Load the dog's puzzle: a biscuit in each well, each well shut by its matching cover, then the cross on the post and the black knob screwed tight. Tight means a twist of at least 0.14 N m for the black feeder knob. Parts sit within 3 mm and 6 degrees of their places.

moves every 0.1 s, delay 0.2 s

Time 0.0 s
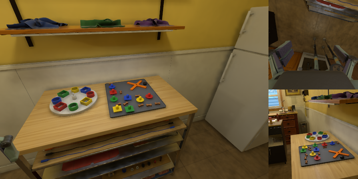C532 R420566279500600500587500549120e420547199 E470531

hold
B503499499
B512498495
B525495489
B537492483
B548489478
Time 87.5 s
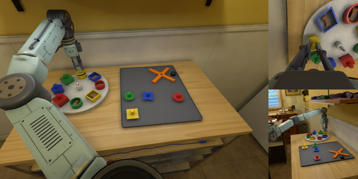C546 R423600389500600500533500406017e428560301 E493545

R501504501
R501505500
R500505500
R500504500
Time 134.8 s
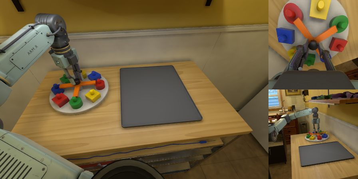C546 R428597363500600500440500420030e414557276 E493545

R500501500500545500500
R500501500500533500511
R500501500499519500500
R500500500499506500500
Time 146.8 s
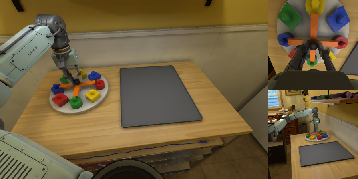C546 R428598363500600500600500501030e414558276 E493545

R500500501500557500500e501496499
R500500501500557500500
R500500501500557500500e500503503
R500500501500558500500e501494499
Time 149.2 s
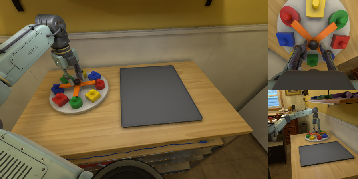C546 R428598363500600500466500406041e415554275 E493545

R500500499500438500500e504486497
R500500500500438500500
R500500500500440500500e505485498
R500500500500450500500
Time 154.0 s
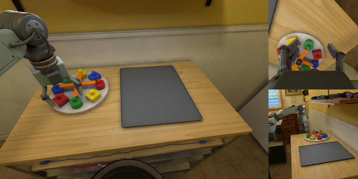C546 R433585323500600501424500434090e412548237 E493545

R499495499
hold
hold
hold
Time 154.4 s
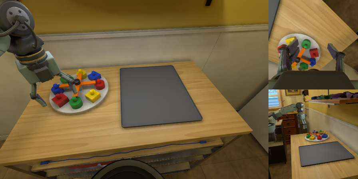C546 R433580321500600500425500434090e413546237 E493545

hold
hold
hold
hold
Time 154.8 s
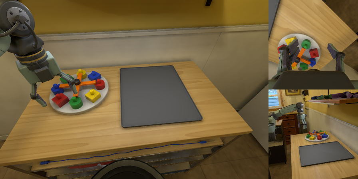C546 R433581321500600500425500434090e413546237 E493545

hold
hold
hold
hold
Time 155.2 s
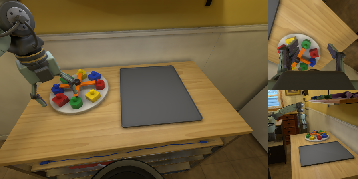C546 R433581321500600500425500434090e413546237 E493545

done
